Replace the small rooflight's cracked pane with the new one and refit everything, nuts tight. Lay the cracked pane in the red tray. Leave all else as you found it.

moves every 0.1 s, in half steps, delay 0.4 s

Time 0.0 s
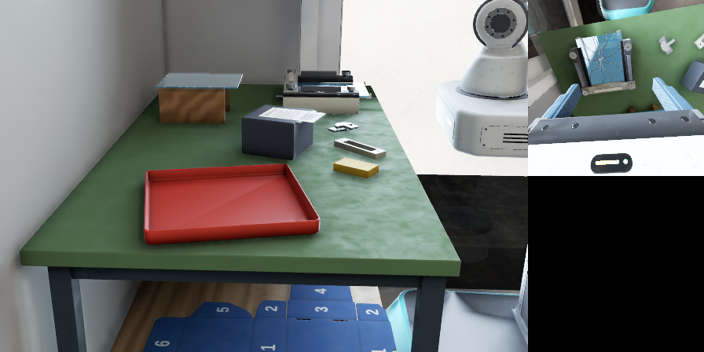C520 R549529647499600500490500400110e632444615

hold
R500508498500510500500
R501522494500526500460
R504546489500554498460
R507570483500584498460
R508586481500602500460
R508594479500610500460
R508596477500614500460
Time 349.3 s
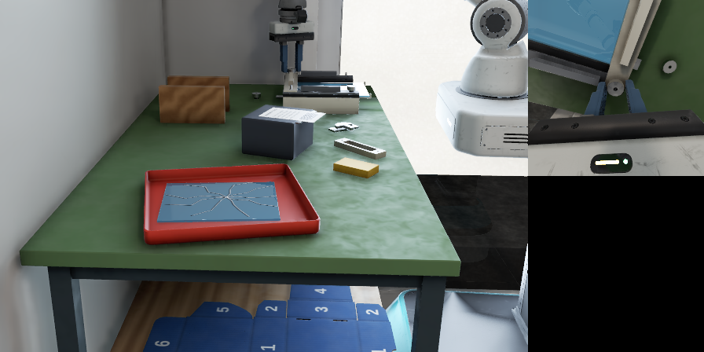C520 R519586685500600500411500455028e578466648

R500498500500378502500
R500500500500378502500
R502500500500378500500
R500500500500378500500
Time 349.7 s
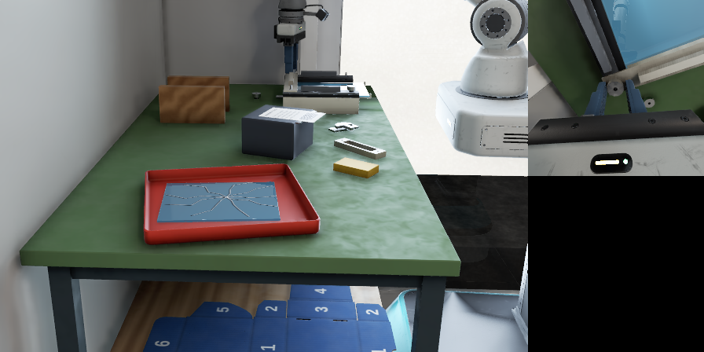C520 R519586685500600500468500405028e578466648

R500498500500380500500
R500498500500380500500
R500500500498378500500
R500500500498378500500
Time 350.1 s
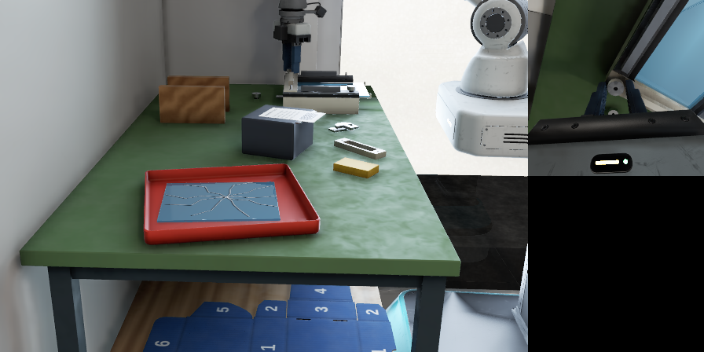C520 R519586685500600500562500422028e578466648

R500500500500378500500
R500500500500386502489
R500500500500428502500
R502500500500472500500
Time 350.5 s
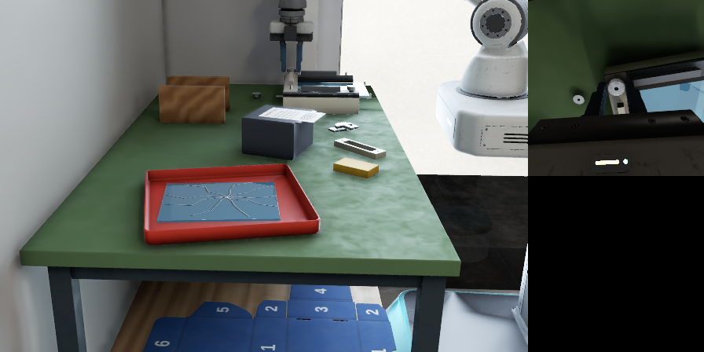C520 R519586685500600500600500498028e578466648

hold
hold
hold
R500498498500502500494
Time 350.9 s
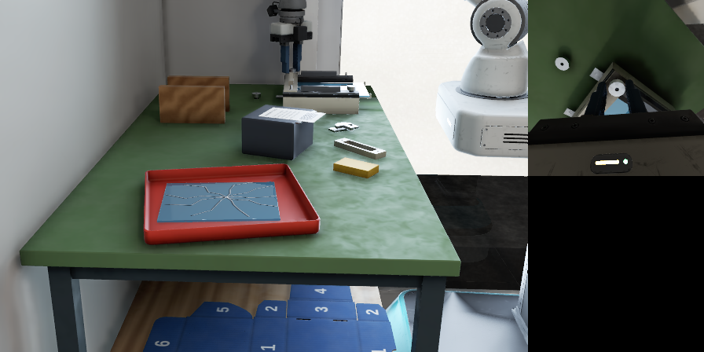C520 R518586685500600500575500567028e578466648

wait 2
R500498498500550500500
R500498498500598500500
R500498498500620500500
R500498498500624500500
R498498498500624498500
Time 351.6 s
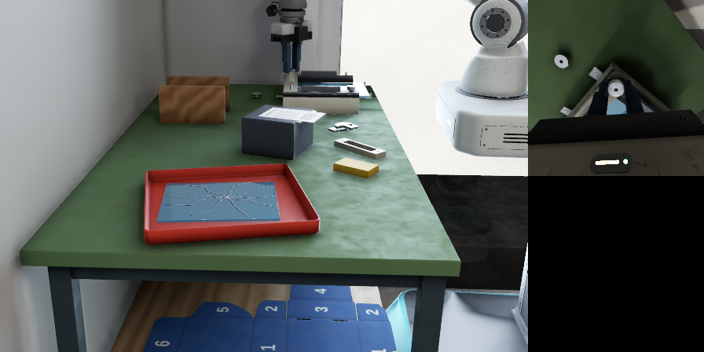C520 R519586685500600500573500568023e578466648

R498498498500624498500
R498498498500624498500
R498498498500624498500
R498498498500624498500
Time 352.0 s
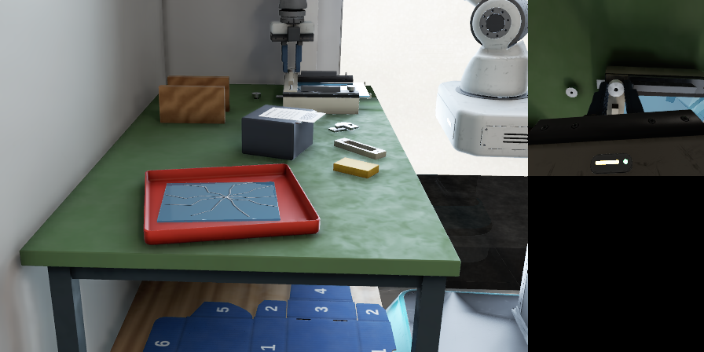C520 R519586685500600500600500498023e578466648

R498498498500624498500
R498498498500624498500
R498498500500624500500
R498498500500624500500
